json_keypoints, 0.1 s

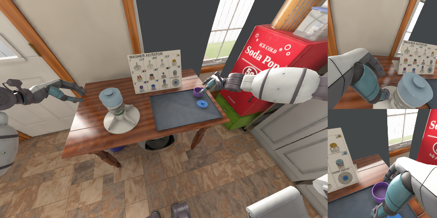R 716 -486 872, 38 44 -82, 74 -67 -1, 62, tips 21 2 154, 21 114 155, 9 54 93. L 724 269 1002, 1 -70 -71, -100 -1 0, 40, tips 21 -28 153, 30 -88 154, 6 -88 154. Base. Head -17 51. Camera 202 -23 1402, 60 -19 -78, -30 -95 0
{"right": {"points": [671.1, -537.9, 969.9, 685.6, -458.3, 872.3, 746.6, -513.0, 871.2], "thumb": [21.3, 1.6, 153.6], "index": [21.3, 113.6, 155.1], "middle": [8.8, 54.3, 93.0]}, "left": {"points": [723.6, 353.4, 1086.8, 694.2, 268.6, 1001.6, 754.4, 269.2, 1001.6], "thumb": [21.2, -27.6, 152.8], "index": [29.6, -88.2, 154.3], "middle": [5.7, -88.2, 154.3]}, "base": [0.0, 0.0, 0.000], "head": [-0.303, 0.895]}

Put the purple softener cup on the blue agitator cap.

{"right": {"points": [677.0, -577.3, 947.6, 691.5, -498.1, 849.5, 752.6, -553.2, 848.6], "thumb": [21.4, 1.6, 153.7], "index": [21.3, 113.5, 155.0], "middle": [8.8, 54.3, 93.1]}, "left": {"points": [723.8, 353.4, 1086.6, 694.3, 268.6, 1001.5, 754.6, 269.2, 1001.4], "thumb": [21.1, -27.7, 152.8], "index": [29.6, -87.9, 154.1], "middle": [5.7, -88.2, 154.1]}}
